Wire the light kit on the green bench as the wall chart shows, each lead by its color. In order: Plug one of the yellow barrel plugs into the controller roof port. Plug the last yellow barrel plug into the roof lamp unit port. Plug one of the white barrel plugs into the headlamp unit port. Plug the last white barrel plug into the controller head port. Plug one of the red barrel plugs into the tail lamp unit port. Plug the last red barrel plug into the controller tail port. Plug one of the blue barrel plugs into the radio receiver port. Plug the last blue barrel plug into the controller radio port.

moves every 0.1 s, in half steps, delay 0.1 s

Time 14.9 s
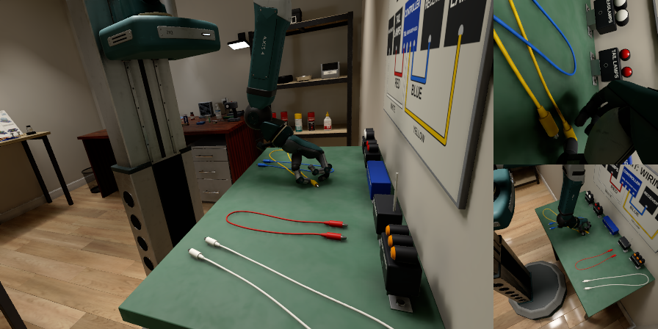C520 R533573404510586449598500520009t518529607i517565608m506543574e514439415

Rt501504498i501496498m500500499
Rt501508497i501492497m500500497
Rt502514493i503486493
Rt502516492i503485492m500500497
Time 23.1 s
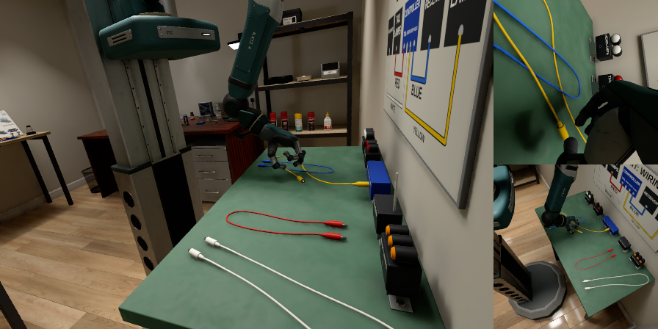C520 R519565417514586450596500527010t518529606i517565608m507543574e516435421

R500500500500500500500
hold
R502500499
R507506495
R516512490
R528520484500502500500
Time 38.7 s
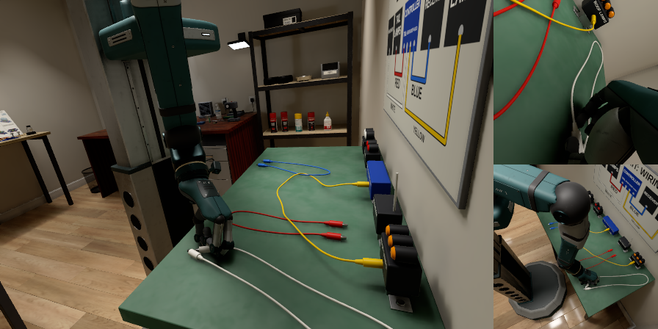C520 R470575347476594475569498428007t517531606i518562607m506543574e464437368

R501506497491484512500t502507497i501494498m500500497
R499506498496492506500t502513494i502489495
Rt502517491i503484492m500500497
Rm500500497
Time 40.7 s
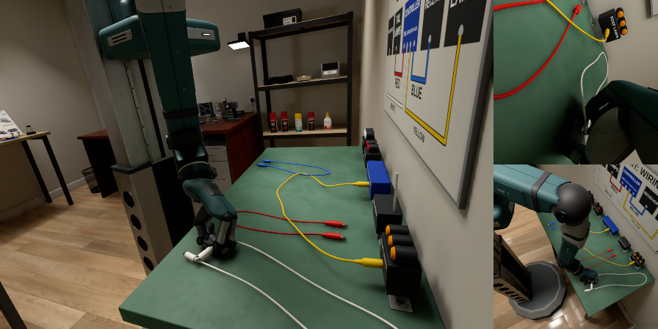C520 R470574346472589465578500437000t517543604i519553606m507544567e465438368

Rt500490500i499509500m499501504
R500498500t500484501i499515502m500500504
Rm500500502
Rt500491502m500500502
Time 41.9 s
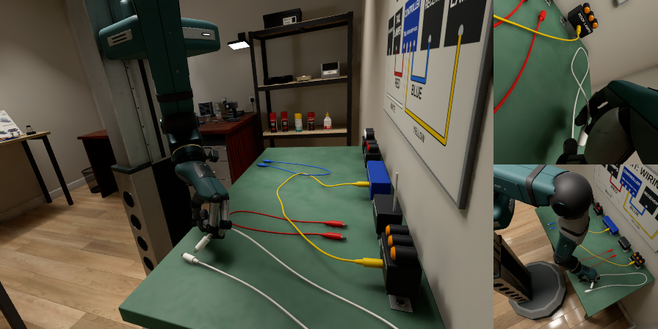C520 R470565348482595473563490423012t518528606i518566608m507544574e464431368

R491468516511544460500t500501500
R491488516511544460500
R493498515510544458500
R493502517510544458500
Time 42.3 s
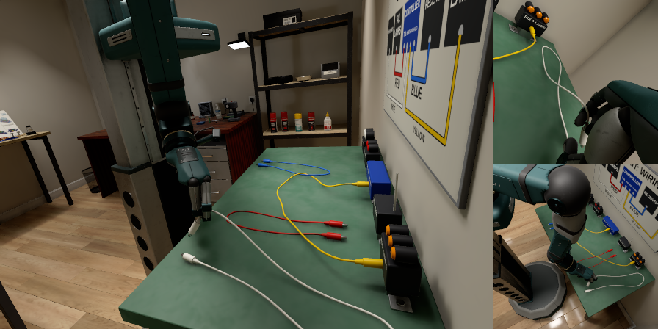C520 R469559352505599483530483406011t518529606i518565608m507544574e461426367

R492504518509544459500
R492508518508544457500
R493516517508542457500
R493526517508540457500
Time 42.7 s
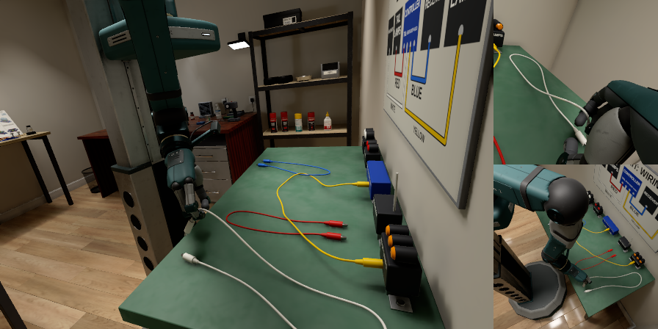C520 R469560356531594485493486401011t518529606i518565608m507544574e459431366

R493532515509538461500
R494532513507532466500
R497522510504522475500
R498514507503512486500
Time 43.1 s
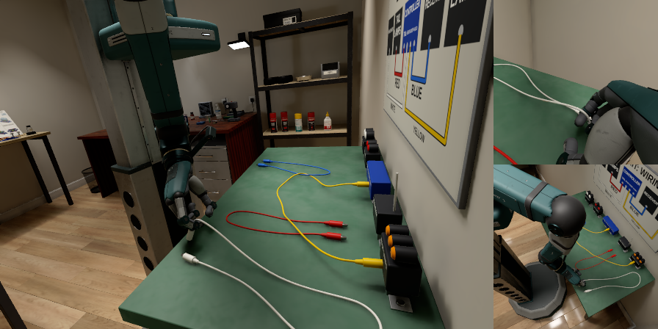C520 R469566359551583479465497406011t518529606i518565608m507544574e458442366

R499506503502506495500
R498502501
hold
hold
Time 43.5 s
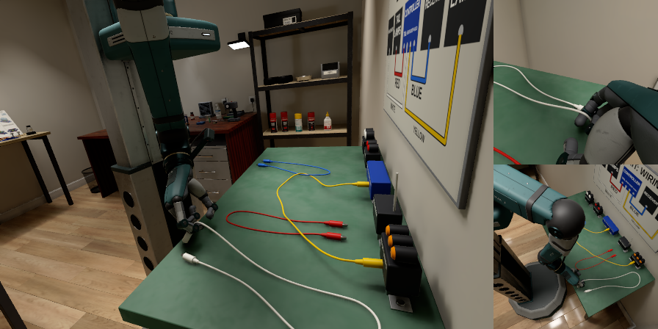C520 R469567359554581478461500408011t518529606i518565608m507544574e457444367

hold
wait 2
R500480500
R500462500
R500454500
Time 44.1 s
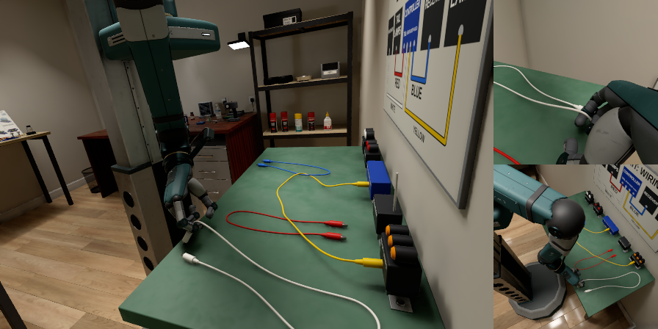C520 R469566359554581478462500408011t518529606i518565608m507544574e457443366

R500456500
R502472499
hold
hold
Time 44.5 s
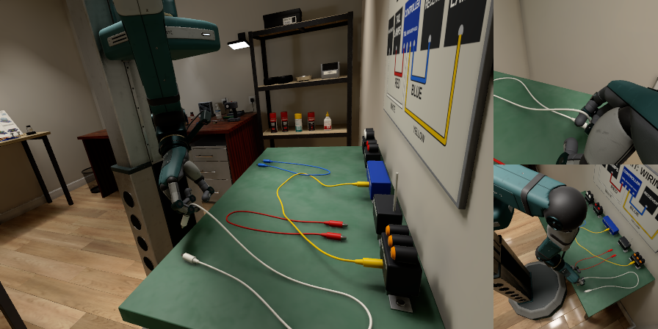C520 R468557359554581478462500408011t518529606i518565608m507544574e458435366

hold
hold
hold
R500480500
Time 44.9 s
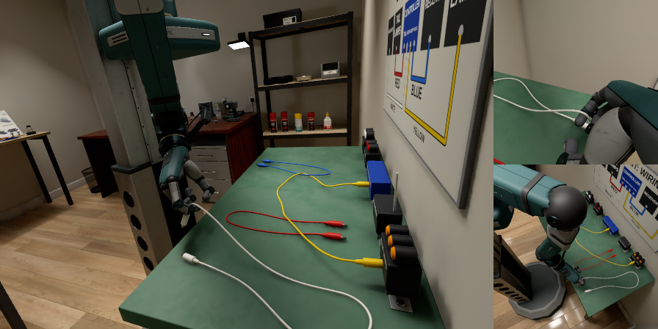C520 R469557359554581478462500408011t518529606i518565608m507544574e458435366

R500462500
R500454500
R501458502
R501474502
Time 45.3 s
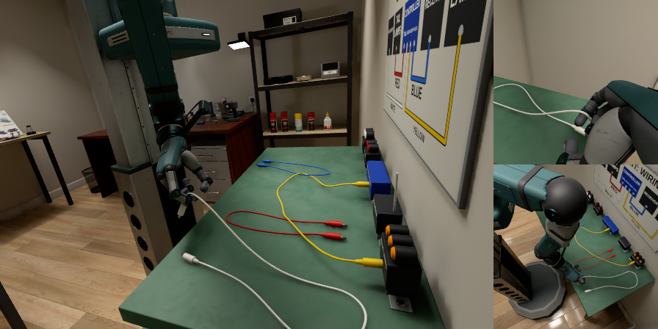C520 R469551359554581478462500408011t518529606i518565608m507544574e458428366

hold
R502498499
hold
R500500500
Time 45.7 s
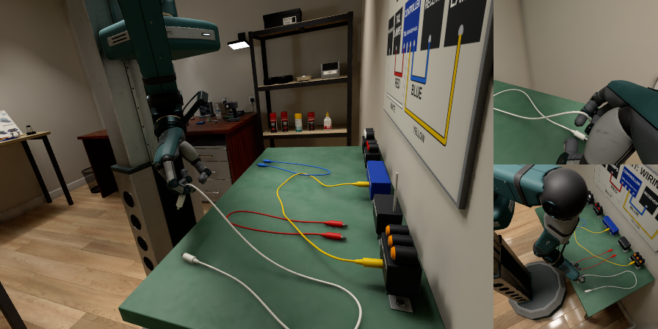C520 R469547359554581478462500408011t518529606i518565608m507544574e458425366

hold
hold
hold
R500480500
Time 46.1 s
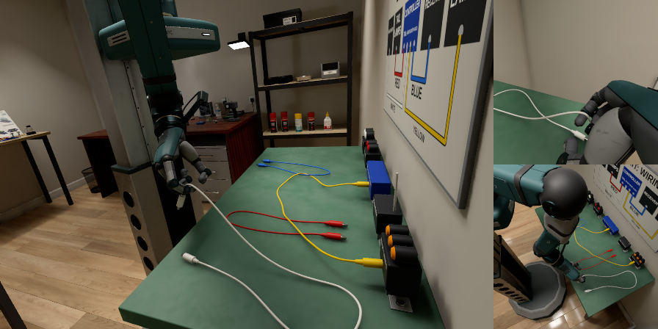C520 R469547359554581478462500408011t518529606i518565608m507544574e458425366

R500460500
R500454500
R500458500
R500474500
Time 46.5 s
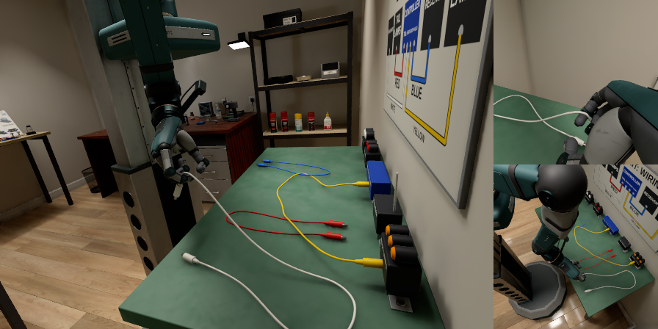C520 R469541359554581478462500408011t518529606i518565608m507544574e457418367

R503490501
hold
hold
hold
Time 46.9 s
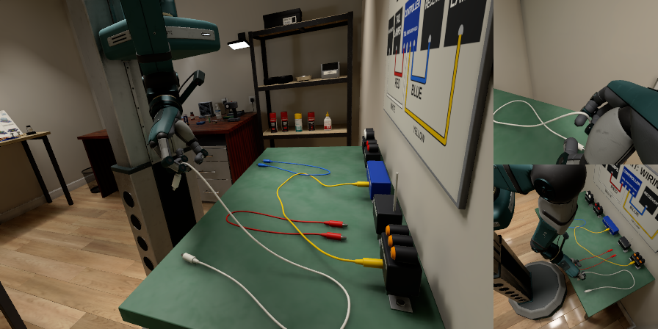C520 R469537359554581478462500408011t518529606i518565608m507544574e457414368

R500480500
R500462500
R500454500
R500456500
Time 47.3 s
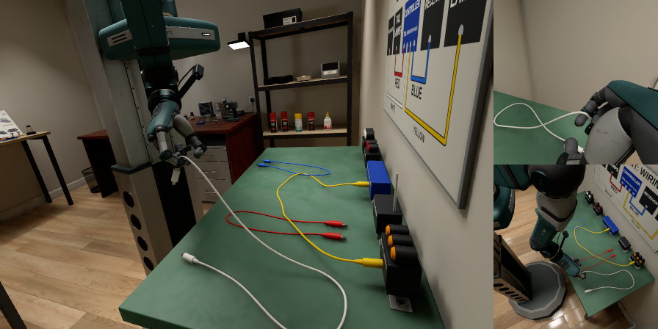C520 R469533359554581478462500408011t518529606i518565608m507544574e457409369

R500472500
hold
hold
hold
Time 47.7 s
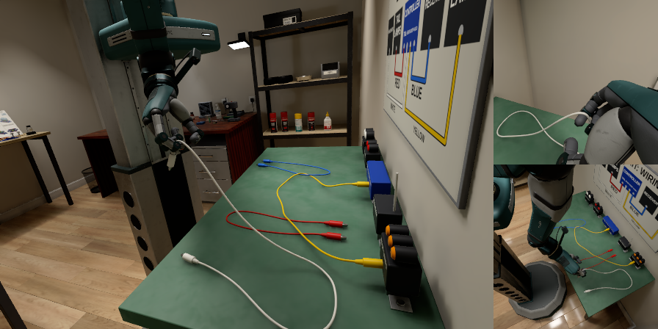C520 R469527359554581478462500408011t518529606i518565608m507544574e456403371

R500506500499496504500
R500514500500490511500
R502528499499482520500
R502538499499476528500
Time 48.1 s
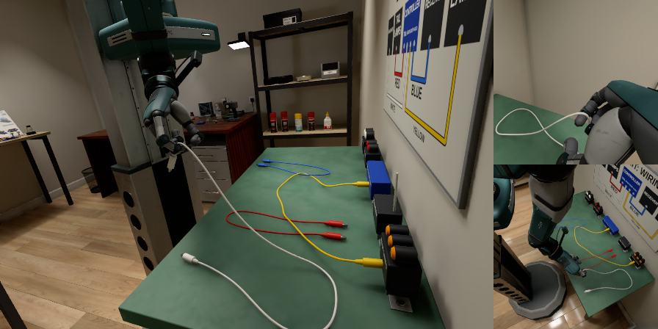C520 R468529359551583479465499406011t518529606i518565608m507544574e456404371

R502546499501470532500
R500550500500466536500
R499552498500464536500
R500552500500464536500
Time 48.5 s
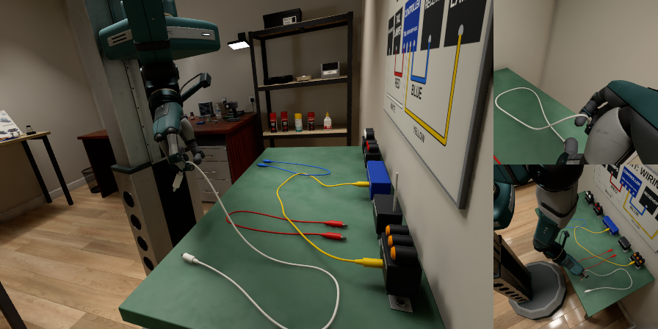C520 R468539359534593488487492401011t518529606i518565608m507544574e458409369

R502552499500462534500
R502552499500462534500
R502550499501460533500
R503550501501460532500
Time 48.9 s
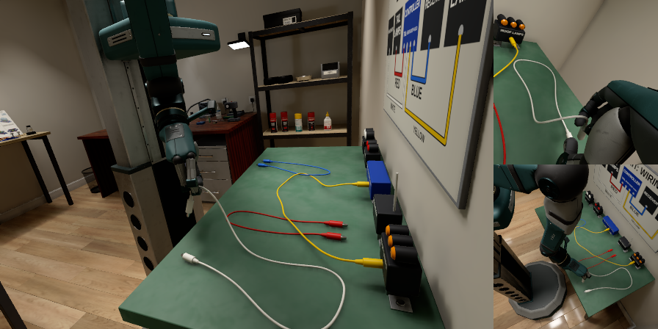C520 R467551359511599495517493402011t518529606i518565608m507544574e460416368

R508548504499464526500
R513544508500470519500
R519536510500480511500
R522526513499488504500
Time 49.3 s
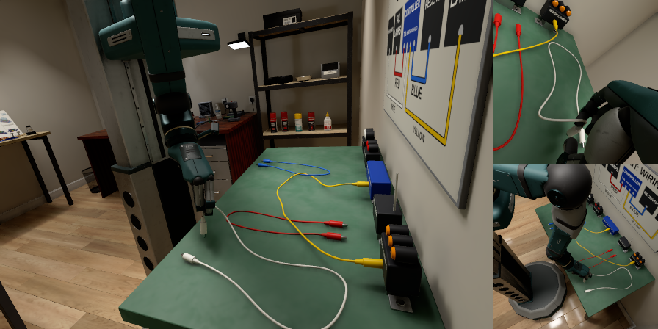C520 R468561360492600495543499410011t518529606i518565608m507544574e463423368

R524522515500490500500
R524522515500492500500
R522520515500494500500
R521518512500494500500t500497500i500502500
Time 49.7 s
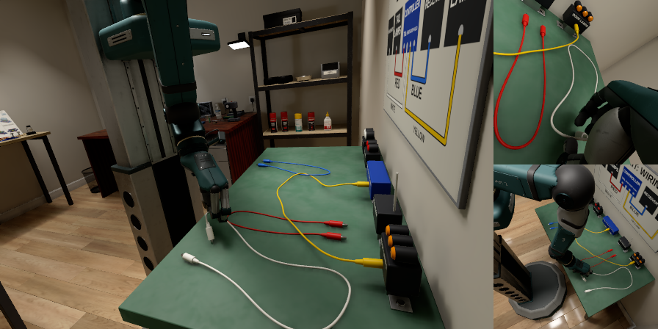C520 R473567363491599494551500414011t518529606i518565608m507544574e468428369

R516514509500496500500
R510508505500496500500t499494500i499506500
R505502502t497486505i497515505
Ri498514505
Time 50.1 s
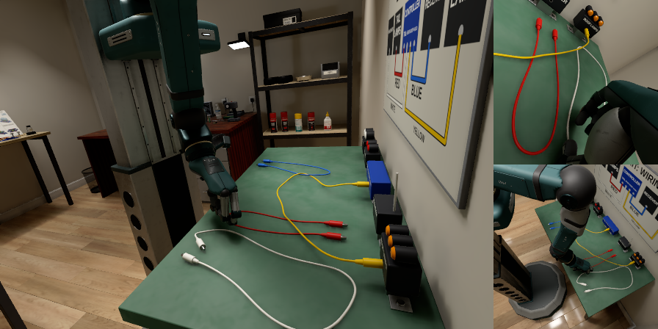C520 R476570365491599494554500416015t517526606i517568608m507544574e471431371

Rt499490504
R500498500
hold
hold
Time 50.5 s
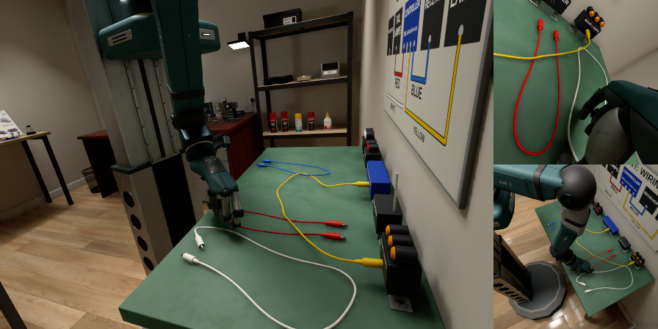C520 R476570365491599494554500416035t515512611i515582613m507544574e471431371

hold
R500500500503504497500t501510495i501490495
R499500503507510495500t501512495i501488495
R497500503510516492500i501490496
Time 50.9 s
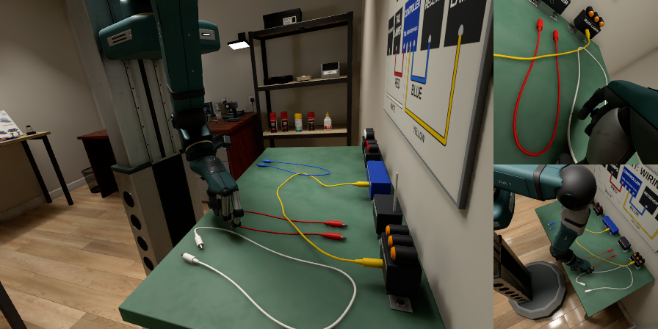C520 R476570365492600495553500415033t516514611i516580612m507544574e471431371

R497500503514522491500t501509498i501493498
R497498503517526489500i501494499
R497498503517528489500t500497499i501497499
R496500506517528489500t500503498i501491497m500500498
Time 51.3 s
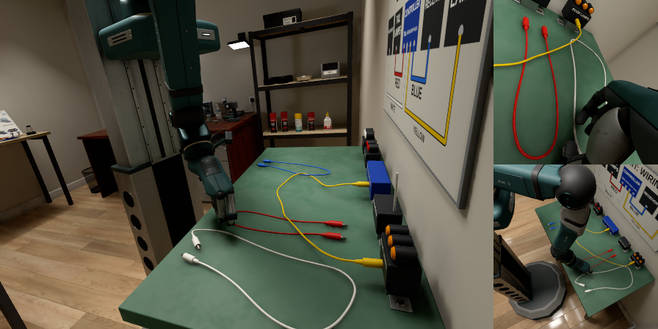C520 R476570366498600505540506408014t517527606i517567607m507544574e470429370

R496502506516528490500t500500501i500499500m499500500
R497510503511520494500
R498516501505510496500t500499500i500501501m500500501
R500520500t501507497i501493498m500500498
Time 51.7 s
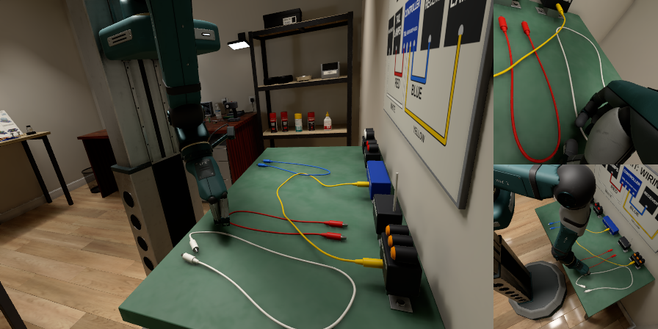C520 R476570368507598516523514404012t517527607i518564607m506544574e469429370

R500520500t501502500i500501501m500500501
R500514500t500501501m500500501
R500508500
R503504497
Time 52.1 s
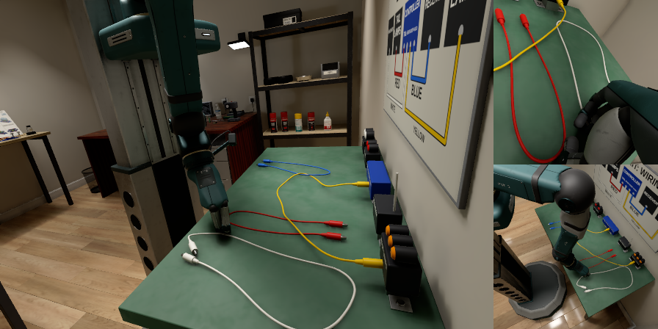C520 R476574368508598516521514403008t518530606i518563607m506544574e469432370

R508502493500498500500
R517502488501496502500
R524502483500494500500
R527502482500494500500i499502501
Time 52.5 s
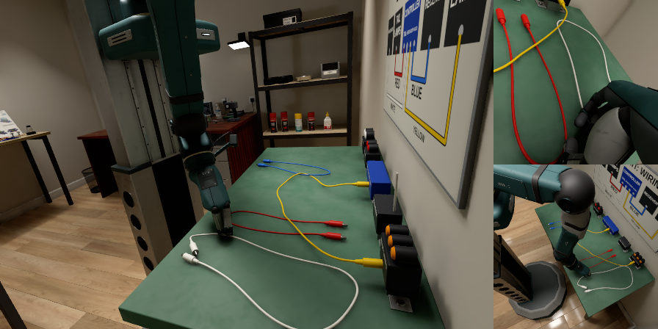C520 R477575366508598516522514404010t517529607i518564607m506544574e470432370

R530500483
R529500481502496499500i499503501
R526502484501494502500
R521502488
